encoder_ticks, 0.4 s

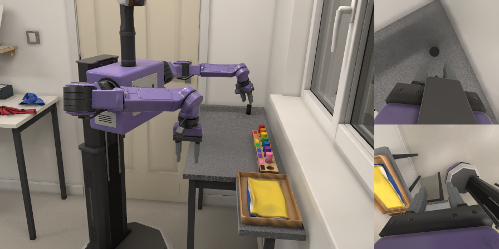R joints 125 60 60 117 -44 -100 -27, 445 -239 973, 0 0 -100, -94 -33 0, 50. L joints 120 105 62 83 36 89 -152, 363 764 901, 13 41 -90, 95 -31 0, 39. Torso joints 715. Base. Camera 909 -1235 1515, -40 85 -36, 90 43 2
3466,2729,2728,3379,1547,913,1739,50,3417,3246,2750,2988,2454,3057,315,39,715,0,0,2048

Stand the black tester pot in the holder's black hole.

3466,2728,2728,3379,1548,913,1739,50,3425,3214,2724,2919,2477,3028,331,39,715,0,0,2048
